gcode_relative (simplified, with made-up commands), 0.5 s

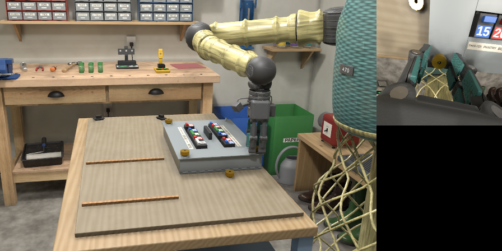R 478 -32 90, 0 1 -100, -31 -95 -1, 44. Base. Camera 1054 1020 528, -30 -90 -31, -95 31 2

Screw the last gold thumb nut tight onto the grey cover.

G91 G1 X7.6 Y2.6 Z29.3 A0.1 B0.0 C6.7 S34.5
